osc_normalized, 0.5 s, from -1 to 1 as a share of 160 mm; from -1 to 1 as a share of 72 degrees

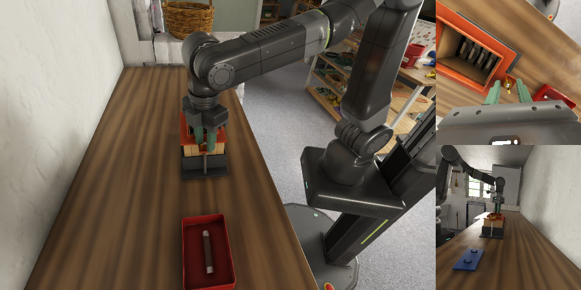R 529 198 128, -1 0 -100, -82 57 1, 34. Base. Camera 435 614 502, 11 -74 -67, -98 -17 3

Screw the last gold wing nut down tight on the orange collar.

[-0.001, 0.000, -0.003, -0.001, 0.000, -0.062, 1.00, 0.000, 0.000, 0.000]
